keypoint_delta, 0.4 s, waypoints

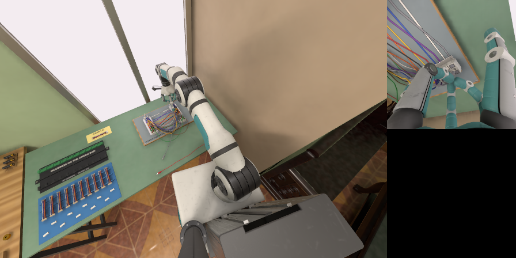R -170 764 717, 8 99 -11, 82 0 57, 2, tips 0 -5 132, 94 -30 143, 8 9 131, -6 8 134, -95 -31 142. Base. Camera 832, 0 85 52, 100 0 0

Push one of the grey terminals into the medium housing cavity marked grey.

R500504504504499503496499498t500505496i497501501m497498498r505494495l505501503 B500500500
